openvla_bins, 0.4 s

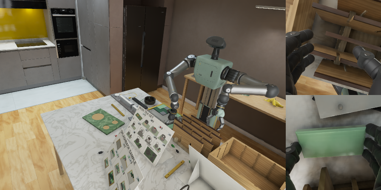R 268 294 1721, -7 87 48, 86 -20 47, 98, tips 0 -60 145, 23 55 147, 0 55 147, -23 55 146. L 545 243 1401, -29 95 11, -77 -30 57, 62, tips 0 41 145, 23 -39 147, 0 -39 147, -23 -39 147. Base. Camera 1080, 7 -88 -47

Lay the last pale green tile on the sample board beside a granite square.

118 76 127 119 110 132 168 128 128 128 128 128 128 128 128 128 128 128 128 128 128 128 128 128 128 125 128 128 128 128 128 128 128 128 128 128 128 128 128 128 128
